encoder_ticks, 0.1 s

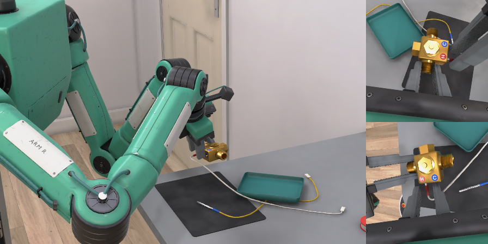R joints 62 25 -63 112 -107 89 38, 501 14 114, 2 38 -92, 65 -70 -28, 22. L joints 16 0 -16 130 24 -105 162, 515 67 101, 47 -47 -75, -74 -67 -5, 21. Torso joints 586. Camera 744 -1282 730, -19 90 -38, 98 19 -3
2750,2328,1330,3327,835,3063,2478,22,2232,2052,1869,3522,2317,853,3893,21,586

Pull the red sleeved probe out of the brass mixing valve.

2739,2328,1322,3329,821,3054,2478,22,2230,2052,1870,3525,2318,856,3893,0,586
